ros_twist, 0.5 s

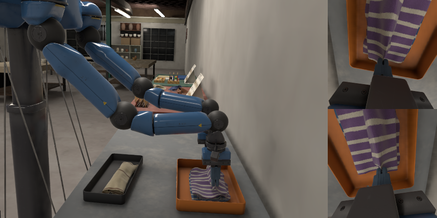R 663 -213 871, 4 0 -100, 100 0 4, 2. L 662 0 871, 5 0 -100, -100 0 -5, 3. Base. Camera 510 -1145 1342, -4 97 -22, 100 5 4

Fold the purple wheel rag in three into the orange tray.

right_twist: {linear: {x: -0.008, y: 0.001, z: -0.005}, angular: {x: 0.00, y: 0.04, z: 0.00}}
right_gripper: {position: 0.018}
left_twist: {linear: {x: -0.008, y: -0.002, z: -0.004}, angular: {x: 0.01, y: 0.04, z: 0.00}}
left_gripper: {position: 0.018}
cmd_vel: {linear: {x: 0.000, y: 0.000}, angular: {z: 0.000}}
